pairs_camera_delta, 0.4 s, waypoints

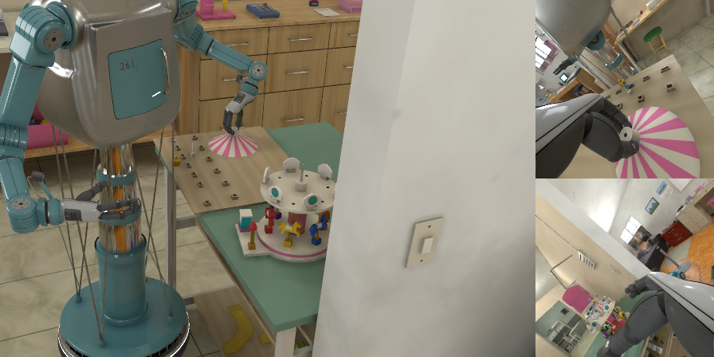R -366 38 1576, 66 -39 65, 75 39 -53, 96, tips 15 -12 123, 21 106 124, 4 106 125. L -124 -178 2323, -7 87 50, 61 -36 71, 21, tips 15 -28 124, 21 -64 125, 4 -64 125. Base. Camera 1084, 7 -87 -50

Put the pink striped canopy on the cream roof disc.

R: position x=+0 y=+0 z=+0 thumb thumb_x=-1 thumb_y=+0 thumb_z=+0 index index_x=+1 index_y=+1 index_z=+0 middle middle_x=+0 middle_y=+0 middle_z=+0 | L: position x=+4 y=-30 z=-20 rotation rx=+0.0 ry=-0.3 rz=+0.1 grip=-16 thumb thumb_x=+2 thumb_y=-21 thumb_z=-6 index index_x=-1 index_y=+10 index_z=-3 middle middle_x=+0 middle_y=+8 middle_z=-2 | base forward=+0 left=+0 turn_left=+0.0
